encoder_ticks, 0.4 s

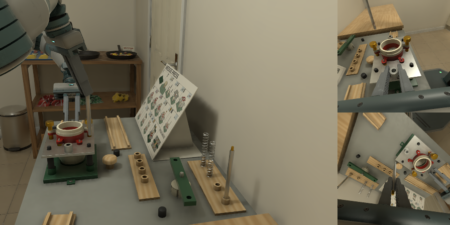R joints 109 41 -82 126 -84 88 60, 520 -122 1094, 31 16 -94, -46 89 -1, 11. L joints 89 61 -106 127 120 -29 129, 461 94 916, -1 -83 -56, -100 1 -1, 24. Torso joints 644. Base. Camera 536 -932 1326, 25 90 -35, 97 -25 4
3292,2509,1120,3484,1094,3048,2734,11,3055,2740,844,3494,3411,1715,3517,24,644,0,0,2048

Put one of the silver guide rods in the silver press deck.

3301,2481,1122,3600,1099,3030,2876,0,3055,2738,840,3495,3404,1718,3520,14,644,0,0,2048
